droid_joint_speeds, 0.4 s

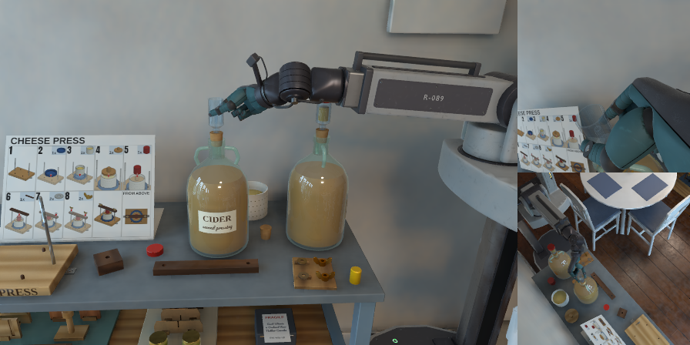R joints -1 95 15 127 53 -48, 716 -105 373, 85 -3 -53, -4 -100 -1, 12, tips 23 22 122, 15 66 123, 7 33 70, -8 29 64, -17 31 56. Torso joints 688. Base. Camera 672 882 618, -6 -92 -38, -100 6 1

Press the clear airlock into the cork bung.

[-0.01, -0.01, -0.001, -0.01, 0.00, 0.01, 0.85, 0.005, -0.082, 0.030, -0.017, 0.091, 0.035, 0.000, 0.000, 0.000, 0.002, 0.000, 0.002, 0.000, 0.000, 0.000, 0.001, 0.000, 0.000, 0.000]
